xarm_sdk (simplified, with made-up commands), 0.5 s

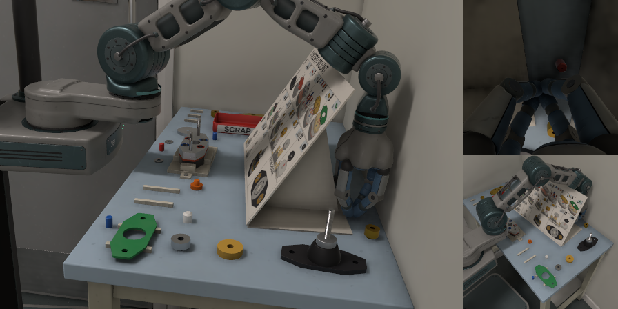R 669 -191 19, 0 0 -100, 61 -79 0, 0, tips 0 -7 158, 12 0 159, 0 8 159, -12 0 159. Base. Camera 377 -987 430, 6 93 -37, 100 -3 7
arm.set_servo_cartesian([669.5, -190.9, 19.0, -179.8, 0.2, 37.5])
arm.set_gripper_position(0)
arm.move_thumb(0.0, -7.2, 158.2)
arm.move_index(11.8, 0.0, 158.6)
arm.move_middle(0.0, 7.9, 158.6)
arm.move_ring(-11.6, 0.0, 158.8)
base.move(0.0, 0.0, 0.0)

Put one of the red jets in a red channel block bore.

arm.set_servo_cartesian([639.8, -188.2, 18.9, -179.5, 0.6, 37.4])
arm.move_thumb(0.0, 6.8, 150.2)
arm.move_index(-9.8, 0.0, 145.9)
arm.move_middle(0.0, -13.6, 145.8)
arm.move_ring(9.8, 0.0, 146.1)
base.move(0.1, 0.0, 0.0)
